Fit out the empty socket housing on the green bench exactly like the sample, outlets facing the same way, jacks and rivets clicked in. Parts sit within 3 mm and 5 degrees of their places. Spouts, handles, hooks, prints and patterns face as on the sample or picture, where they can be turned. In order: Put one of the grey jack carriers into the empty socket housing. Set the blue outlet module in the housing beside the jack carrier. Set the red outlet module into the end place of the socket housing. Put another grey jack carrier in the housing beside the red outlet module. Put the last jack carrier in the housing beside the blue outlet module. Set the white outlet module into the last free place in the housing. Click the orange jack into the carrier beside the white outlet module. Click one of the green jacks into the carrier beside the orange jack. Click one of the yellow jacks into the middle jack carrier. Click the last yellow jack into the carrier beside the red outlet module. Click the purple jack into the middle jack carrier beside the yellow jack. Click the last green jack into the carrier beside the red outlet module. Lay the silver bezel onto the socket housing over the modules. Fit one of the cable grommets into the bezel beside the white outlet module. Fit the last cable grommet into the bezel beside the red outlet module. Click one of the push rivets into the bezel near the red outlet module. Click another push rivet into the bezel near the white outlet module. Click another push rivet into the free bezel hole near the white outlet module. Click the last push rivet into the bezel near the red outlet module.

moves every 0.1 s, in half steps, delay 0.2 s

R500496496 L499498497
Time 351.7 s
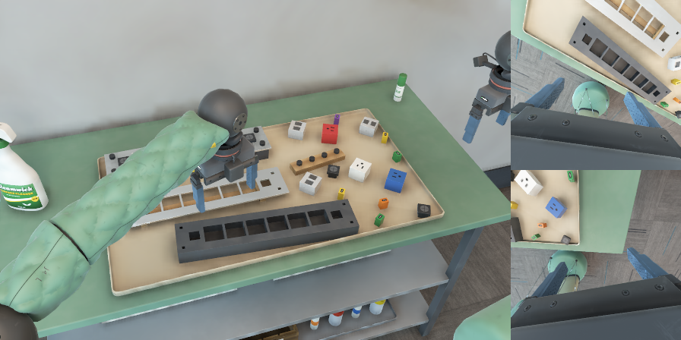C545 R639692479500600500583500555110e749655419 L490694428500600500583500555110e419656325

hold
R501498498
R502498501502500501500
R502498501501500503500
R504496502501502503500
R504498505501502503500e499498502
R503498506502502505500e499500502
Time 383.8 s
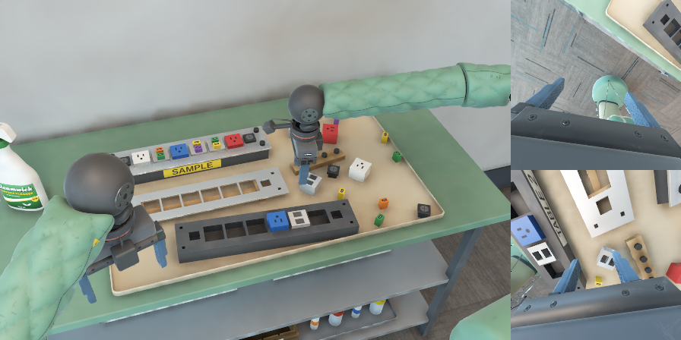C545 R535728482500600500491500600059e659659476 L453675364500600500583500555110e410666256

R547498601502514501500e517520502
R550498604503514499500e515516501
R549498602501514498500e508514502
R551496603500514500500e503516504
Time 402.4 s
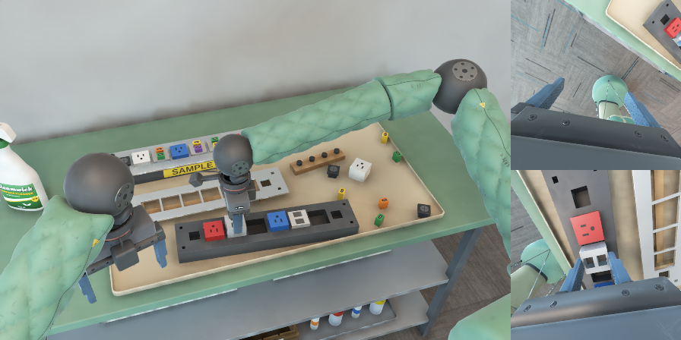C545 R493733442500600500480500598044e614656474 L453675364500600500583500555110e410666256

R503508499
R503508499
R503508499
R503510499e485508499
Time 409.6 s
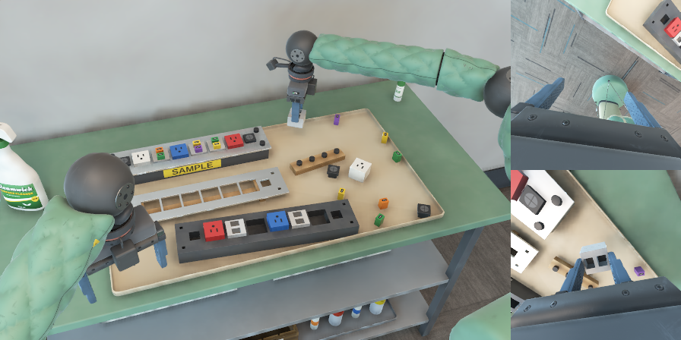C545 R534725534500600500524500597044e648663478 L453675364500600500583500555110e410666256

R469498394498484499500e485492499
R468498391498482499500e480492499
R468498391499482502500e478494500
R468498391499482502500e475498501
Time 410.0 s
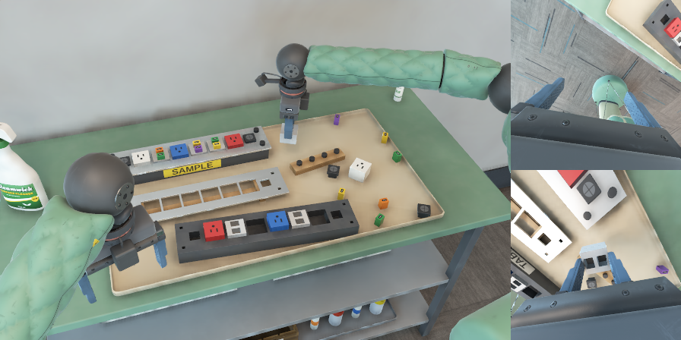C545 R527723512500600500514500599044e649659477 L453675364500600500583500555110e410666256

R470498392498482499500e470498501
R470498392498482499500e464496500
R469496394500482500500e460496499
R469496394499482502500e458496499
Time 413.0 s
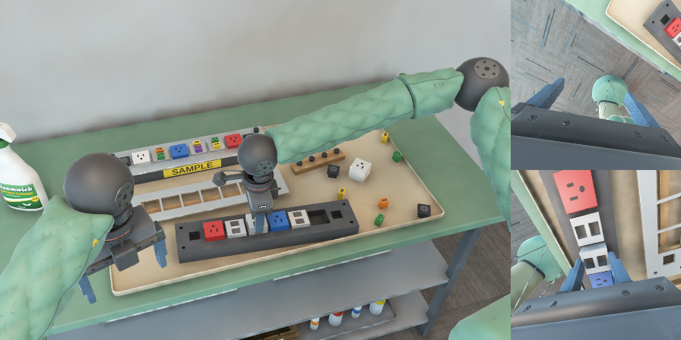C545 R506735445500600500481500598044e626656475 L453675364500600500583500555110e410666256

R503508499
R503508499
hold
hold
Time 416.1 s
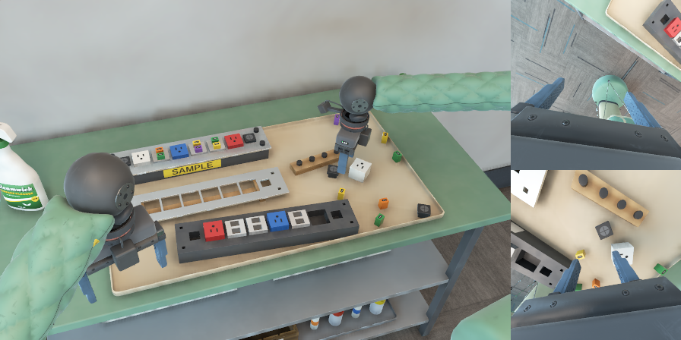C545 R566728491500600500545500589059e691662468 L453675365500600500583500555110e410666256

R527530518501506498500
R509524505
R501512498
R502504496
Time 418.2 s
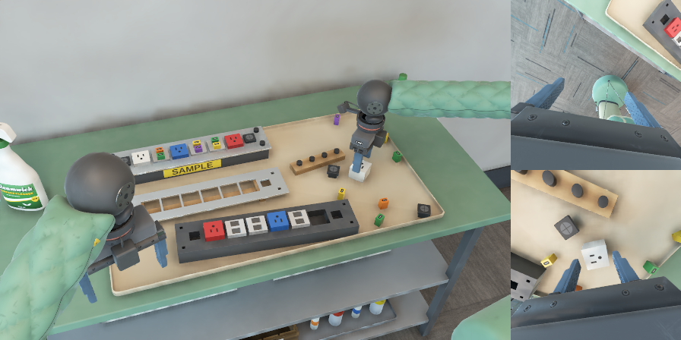C545 R577738499500600500553500585059e698669467 L453675365500600500583500555110e410666256

R501506498
hold
R501498498500502500472
hold
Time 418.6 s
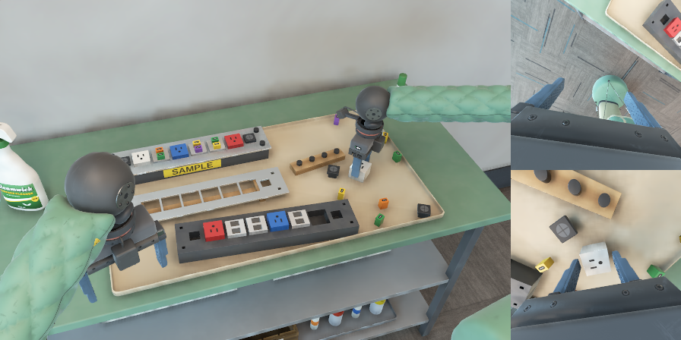C545 R577742499500600500553500585059e698670467 L453675365500600500583500555110e410666256

hold
hold
hold
hold
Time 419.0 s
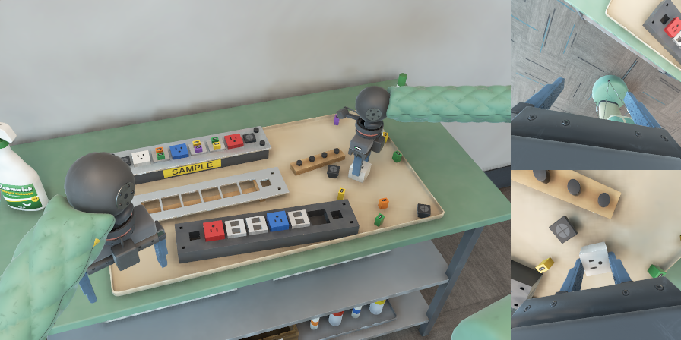C545 R577742499500600500554500584044e698670467 L453675365500600500583500555110e410666256

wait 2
R501496498
R501482498e492492503
R501464498500498500500e493486501
R496436491500492500500e491478500
R488414480500486500500e487470500
R471418456500476500500e473468504
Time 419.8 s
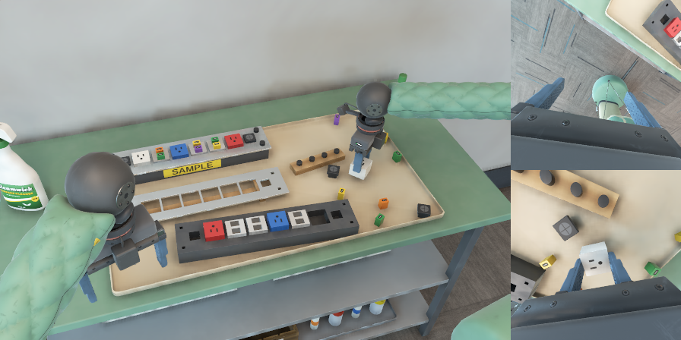C545 R577737498500600500553500585044e698669467 L453675365500600500583500555110e410666256

R454442431500466500500e459472510
R440470415500462500500e449478516
R434484405500460500500e438478520
R435496403500460500500e433482521
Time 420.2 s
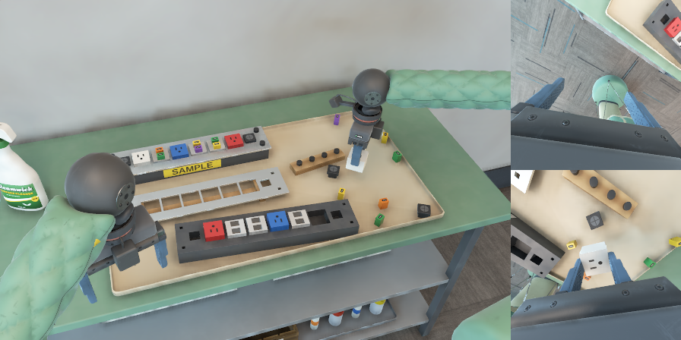C545 R569723488500600500535500594044e695662466 L453675364500600500583500555110e410667256

R437498404500460500500e431484521
R436500406497460501500e425486520
R438504407497460501500e420488520
R446512421499464502500e426496518
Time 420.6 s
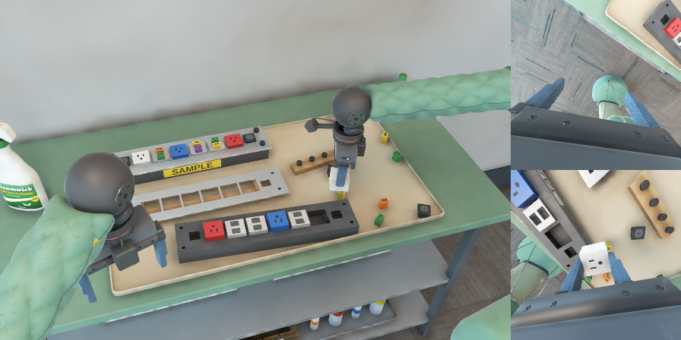C545 R555723468501600501506499600044e683658470 L453675365500600500583500555110e410666256

R461524440500472500500e440504516
R477530466500482500500e460512513
R492528485499492502500e478514509
R502520496
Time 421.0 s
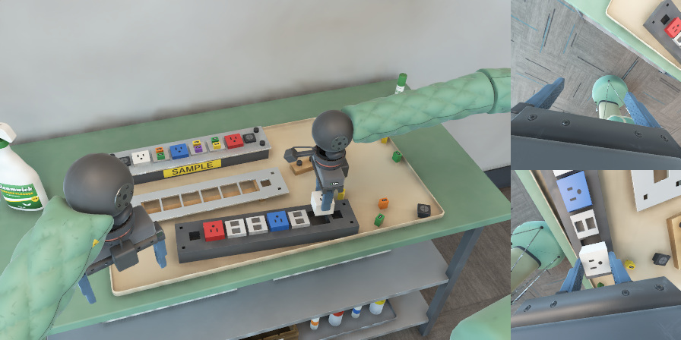C545 R544727453501600500483500598044e669656473 L453675364500600500583500555110e410666256

R504508500
hold
hold
hold
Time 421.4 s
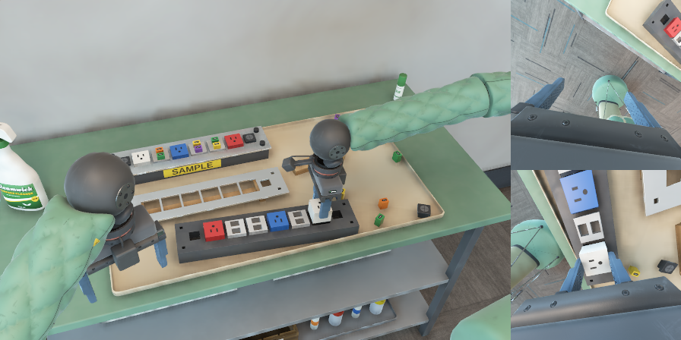C545 R544731452500600500481500598044e667657474 L453675364500600500583500555110e410666256

hold
R503498499
hold
hold
R504498500
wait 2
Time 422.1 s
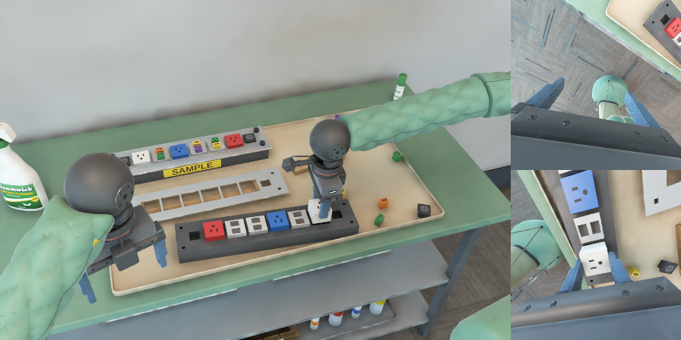C545 R544731452500600500481500598044e667657474 L453675364500600500583500555110e410666256

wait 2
R500500500
R500502500
R503506499
R503508499
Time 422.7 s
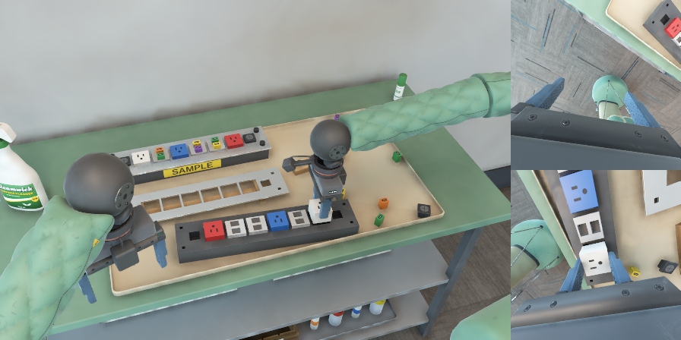C545 R544731452500600500481500598044e667657474 L453675364500600500583500555110e410666256

R503510499
R503510499
R503510499
R503508499
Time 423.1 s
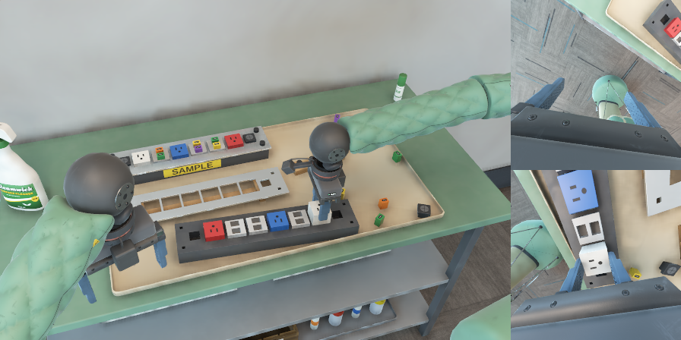C545 R544733452500600500481500598044e667658474 L453675364500600500583500555110e410666256

R503508499
R503508499
R503510499
R503510499
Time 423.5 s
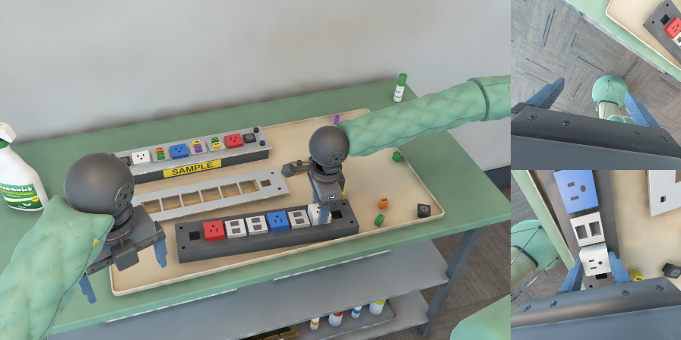C545 R544735452500600500481500598044e667660475 L453675364500600500583500555110e410666256

R503508499
hold
hold
R503500499500500500510
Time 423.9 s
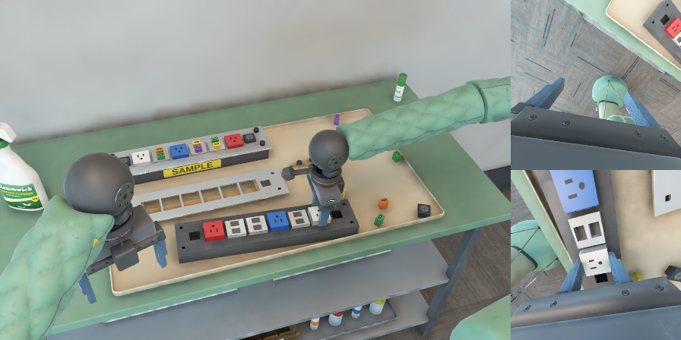C545 R544738452500600500481500598044e666661475 L453675364500600500583500555110e410666256

R503500499500500500508
hold
hold
hold
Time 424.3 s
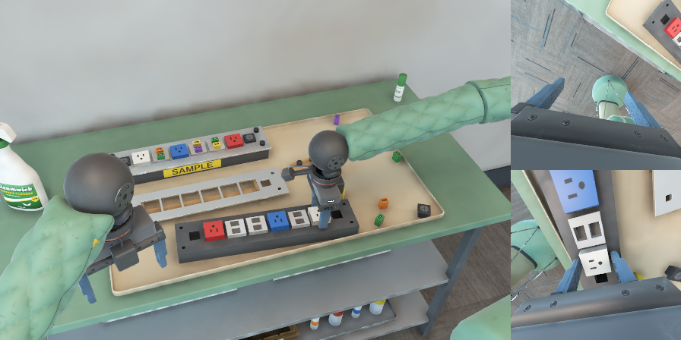C545 R544738452500600500481500598053e666661475 L453675364500600500583500555110e410666256

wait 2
R501496498
R503486499
R504470502
R520460508500498500500e517486493
R549456519e548490486
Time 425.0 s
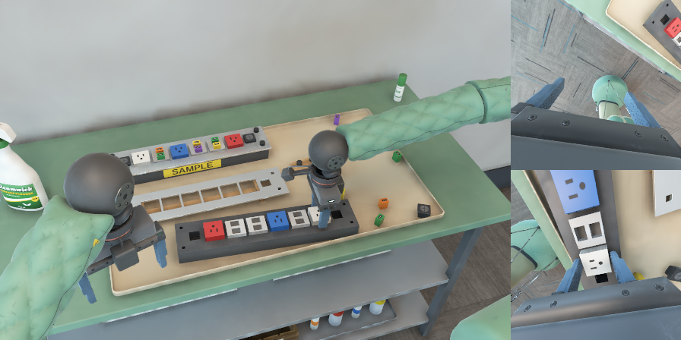C545 R544737452500600500481500598052e666661475 L453675364500600500583500555110e410666256

R578464527500498500500e577506481
R593482534500496500500e596522480
R601494539500496500477e599530474
R605498541500496500500e601534469
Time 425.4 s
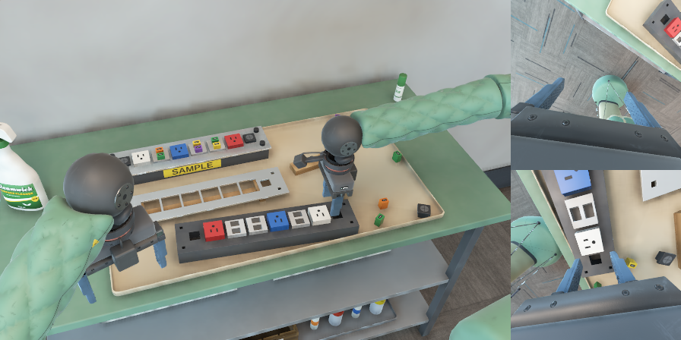C545 R553729456500600500479500598052e677659472 L453675364500600500583500555110e410666256

R601500539500494500500e596536466
R598504537e588536464
R585516531501496498500
R565528522501496498500
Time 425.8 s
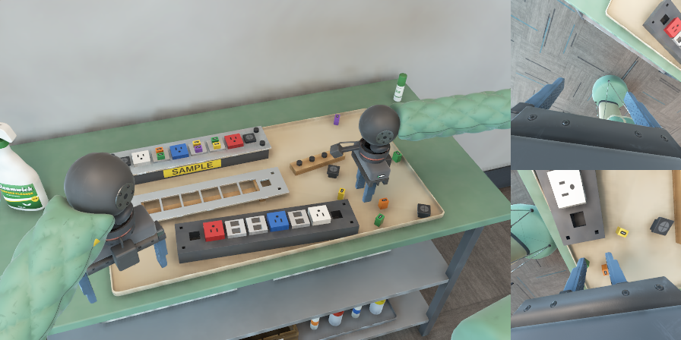C545 R574729464499600500476500597029e700666465 L453675364500600500583500555110e410666256

R538532513
R517528506
R504518502
R501508498
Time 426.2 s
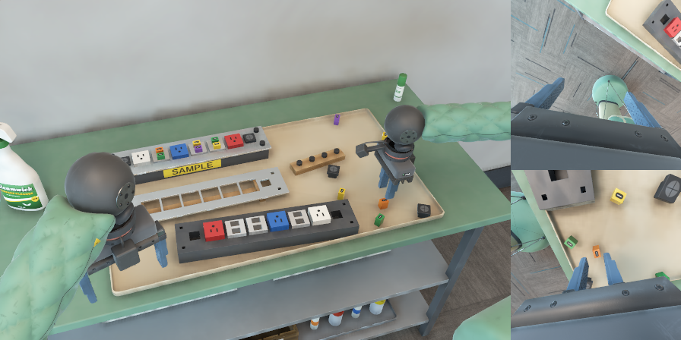C545 R588735469500600500474500596029e713673459 L453675365500600500583500555110e410666256

R501502498
hold
hold
hold
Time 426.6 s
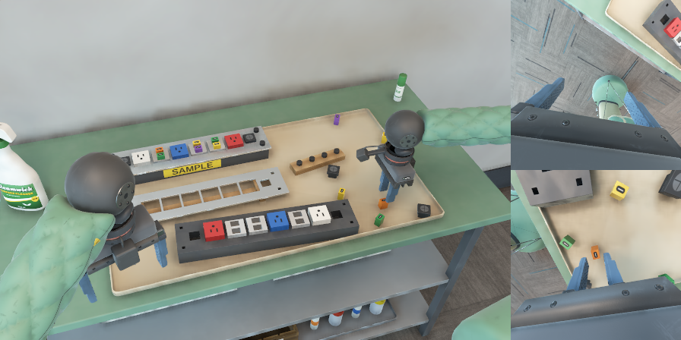C545 R588737470500600500474500596029e714674459 L453675365500600500583500555110e410666256

hold
R499498497
hold
R499496497
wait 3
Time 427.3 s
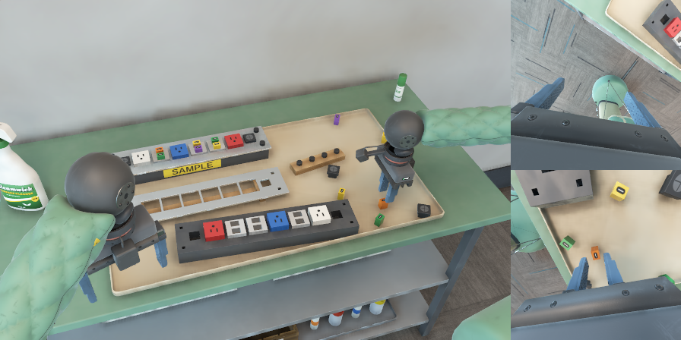C545 R588737470500600500474500596029e714674459 L453675365500600500583500555110e410666256

R501510498
R499524497500498500500
R501530498
R500526500
R501516498e493500505
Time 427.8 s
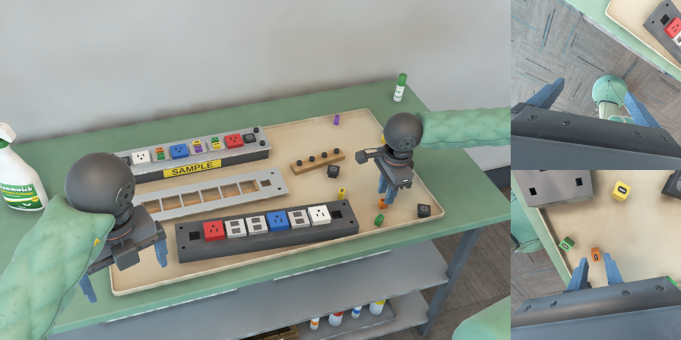C545 R588740469500600500473500596029e713675460 L453675365500600500583500555110e410666256

R501506498e491494504
hold
hold
hold
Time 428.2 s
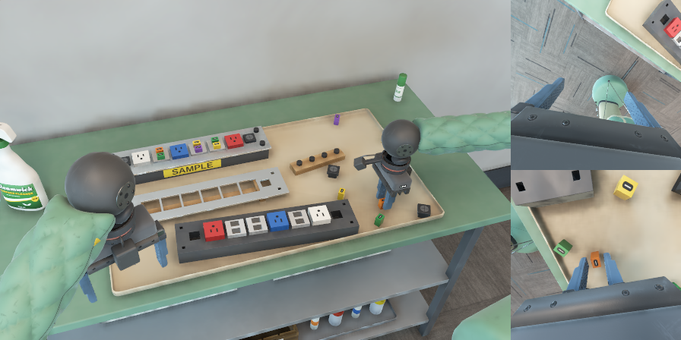C545 R588744469500600500473500596029e713675460 L453675365500600500583500555110e410666256

R501498498500500500471
hold
hold
hold
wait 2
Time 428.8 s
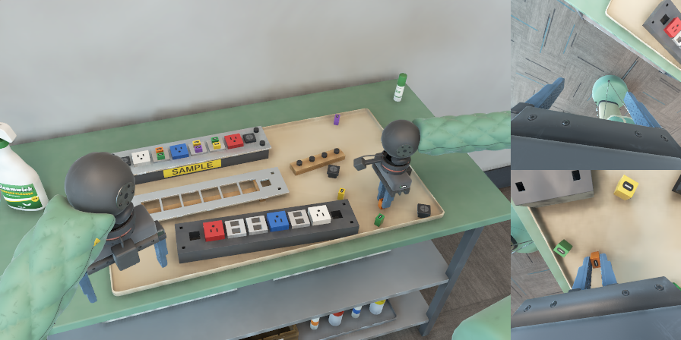C545 R588744469500600500473500596014e713675460 L453675365500600500583500555110e410666256

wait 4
R501488498
R501472498
R496448498
R491424495
R475414487500502500500e472462510
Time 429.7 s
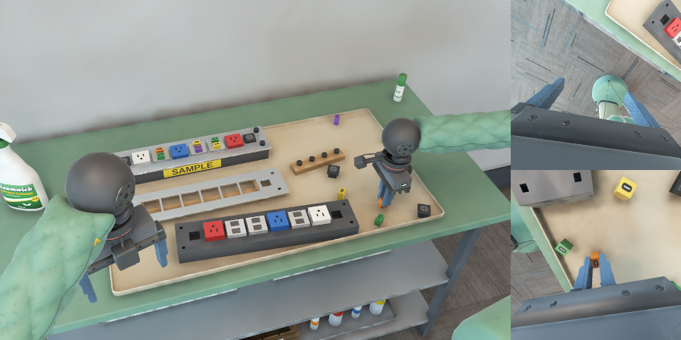C545 R588742469500600500473500596014e713675460 L453675365500600500583500555110e410666256

R453420478e449452521
R428440470500502500500e423450532
R409470462500504500500e403456540
R401490460500504500500e391462541
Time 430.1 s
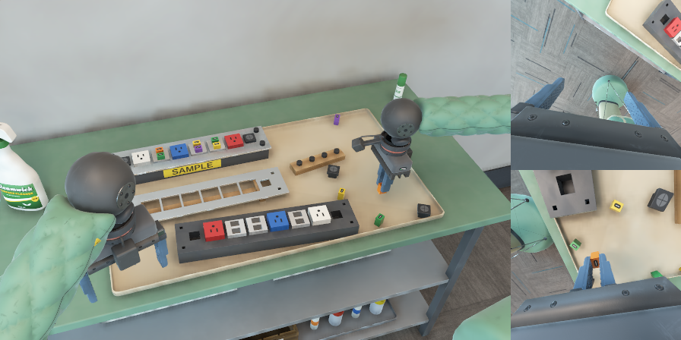C545 R582726467500600500474500596014e708668461 L453675364500600500583500555110e410666256

R400496458500504500500e386468538
R399498457499504502500e386470533
R400498458499504502500e384472528
R404500459499504502500e384478524
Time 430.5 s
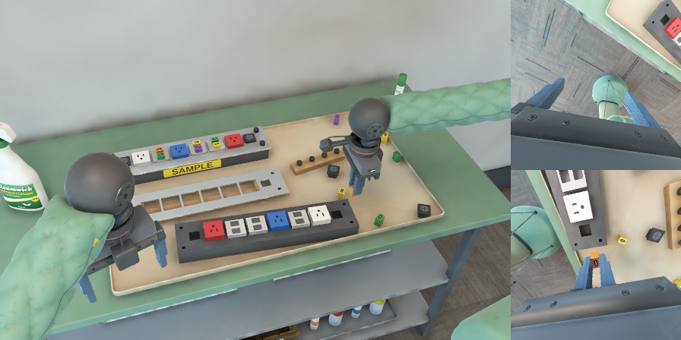C545 R562722459501600500476500597014e687659469 L453675365500600500583500555110e410667256

R405504458e382484520
R419512465501502503500e400496516
R441524474501502503500e422504512
R463528485
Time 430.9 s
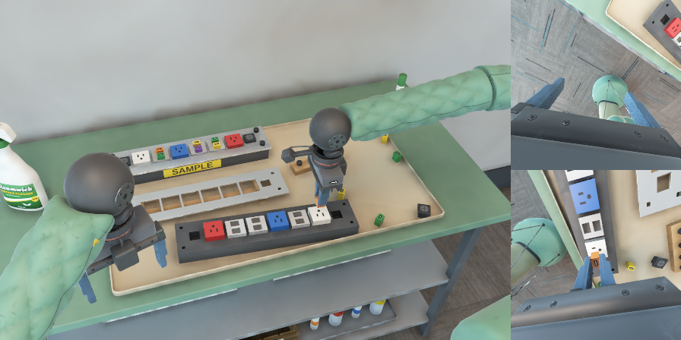C545 R541723451501600500479501598014e664653473 L453675364500600500583500555110e410666256

R486526493
R499518497
R504508500
R503502499
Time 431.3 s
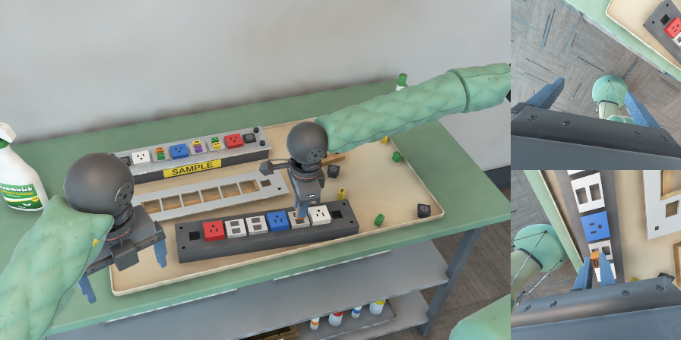C545 R531729447500600500480500598014e653654475 L453675365500600500583500555110e410666256

hold
hold
hold
hold
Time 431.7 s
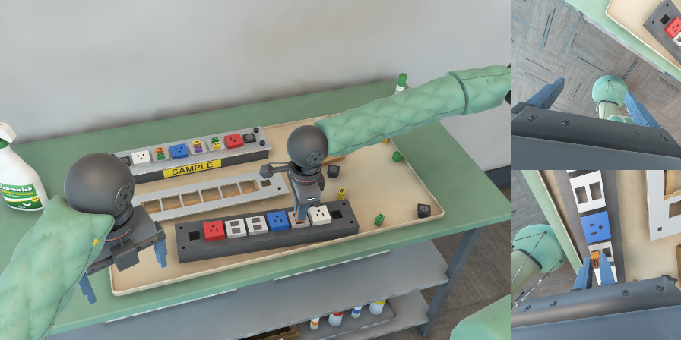C545 R531730447500600500480500598014e653654475 L453675364500600500583500555110e410666256

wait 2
R504498500
hold
R504498500
hold
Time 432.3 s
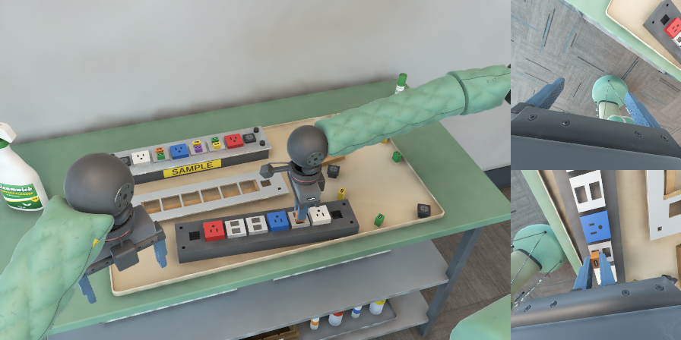C545 R532731447500600500480500598014e653655475 L453675364500600500583500555110e410666256

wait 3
R501500498
R501506498
R503508499
R502510501
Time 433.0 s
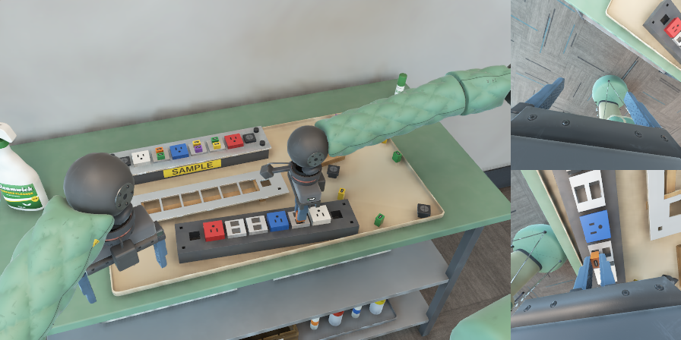C545 R532731447500600500480500598014e653655475 L453675364500600500583500555110e410666256

R502510501
R503510499
R503508499
R503508499
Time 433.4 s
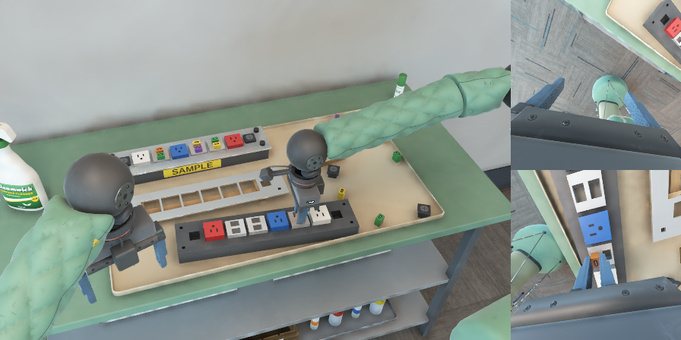C545 R532734447500600500480500598014e653656476 L453675364500600500583500555110e410666256

R503508499
R503510499
R503510499
R503514499
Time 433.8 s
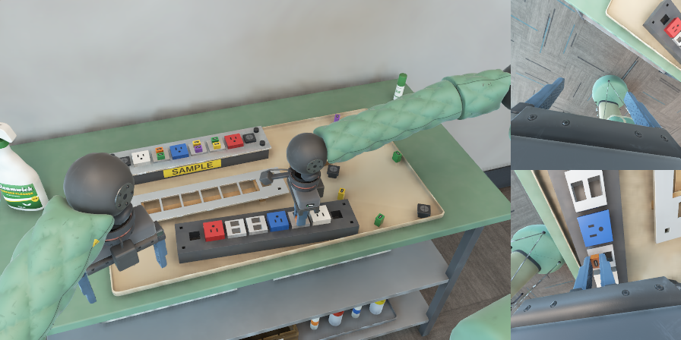C545 R532736447500600500480500598014e653657476 L453675364500600500583500555110e410666256

R503518499
R503524499
Re489510503
R503526499
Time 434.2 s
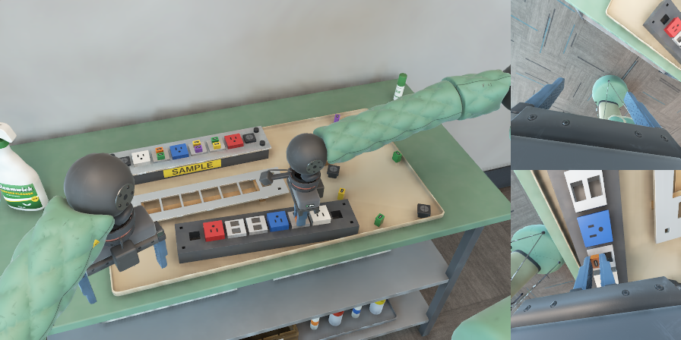C545 R532736447500600500480500598014e652658476 L453675364500600500583500555110e410666256

R503522499
R504518500
R503512499
R503508499
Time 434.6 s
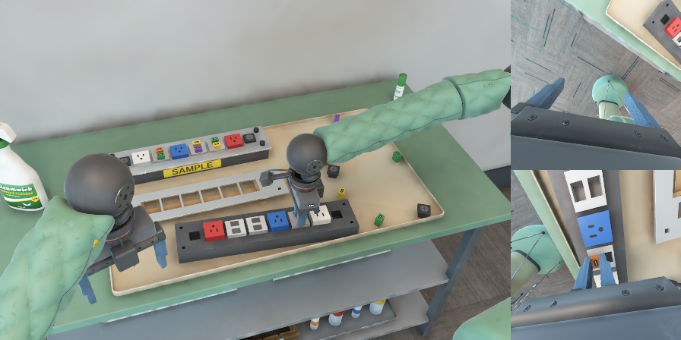C545 R531736447500600500480500598014e652657476 L453675364500600500583500555110e410666256

R503504499
R503502499
hold
hold
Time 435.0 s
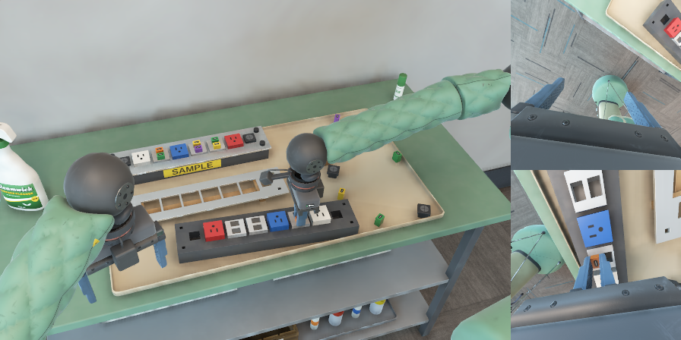C545 R531736447500600500480500598014e652657476 L453675365500600500583500555110e410666256

R503498499
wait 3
R503498499500500500510
R503498499500500500508
hold
hold
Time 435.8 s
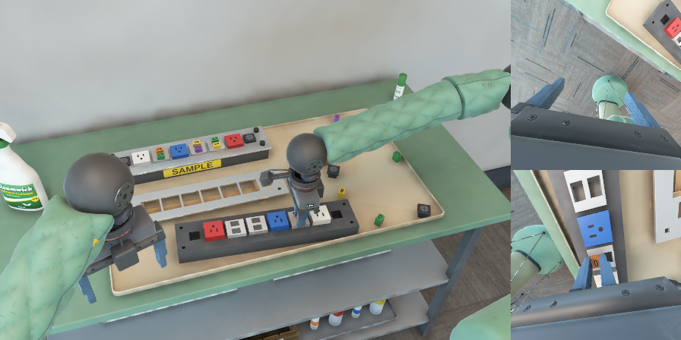C545 R532736447500600500480500598024e652657476 L453675364500600500583500555110e410666256

hold
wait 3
R504492500
R504474500
R515460510
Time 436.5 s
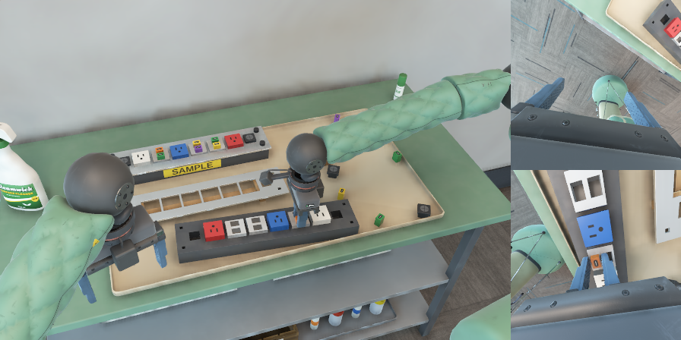C545 R532736447500600500480500598022e652657476 L453675364500600500583500555110e410666256

R539456534
R564464555500498500500e570504491
R580480568500494500500e580514489
R587492576500492500512e587524489
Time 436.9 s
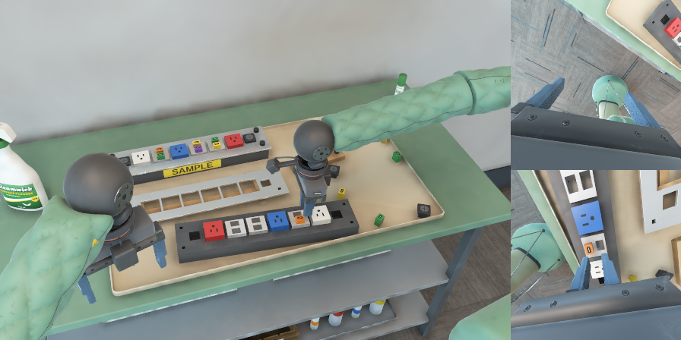C545 R537729452500600500480500598022e658656475 L453675364500600500583500555110e410666256

R588498579500492500500e585532488
R585498575500492500500e580530485
R587498576501490498500e579530482
R587498576501488498500e571528480
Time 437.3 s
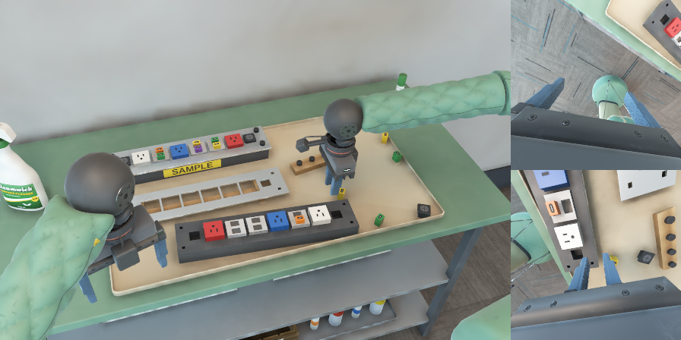C545 R554727468500600500474500597034e678659472 L453675364500600500583500555110e410666256

R588498579500488500500e569532479
R585498575500490500500e563526478
R587498576503490499500e558528478
R588498574503488499500e555524477
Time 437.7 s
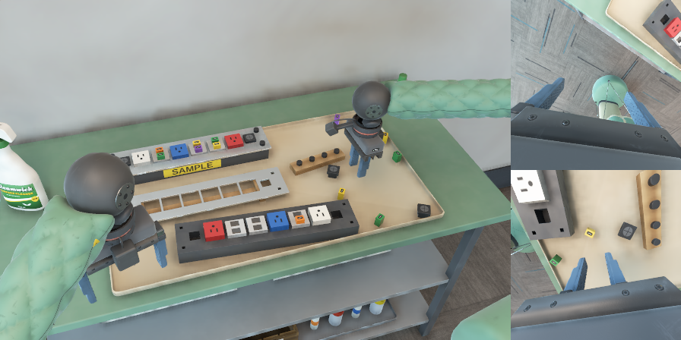C545 R572727484500600499466501594034e696666467 L453675364500600500583500555110e410666256

R588498577500488500500e549526478
R585500575500490500500e542520479
R585504575501492498500
R576512566501494498500
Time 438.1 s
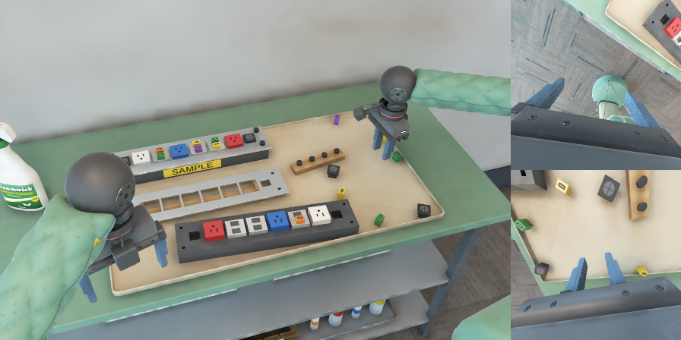C545 R590727500500600499459500591034e709671461 L453675365500600500583500555110e410666256

R558528553
R537538533502498501500
R518536514
R505524503
